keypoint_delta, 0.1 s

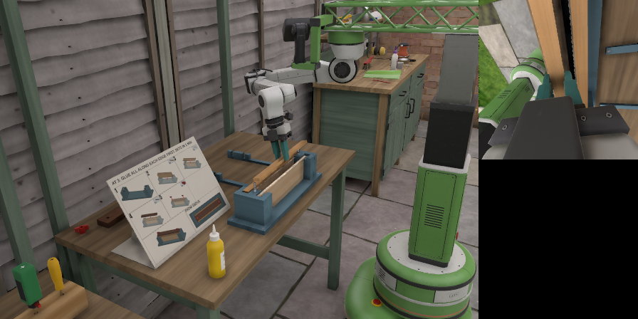R 134 625 1466, 19 98 -11, -83 22 51, 23. Base. Camera 800, -2 39 92, 100 4 0

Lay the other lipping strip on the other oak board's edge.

R508532487484503509522494486 B500500500
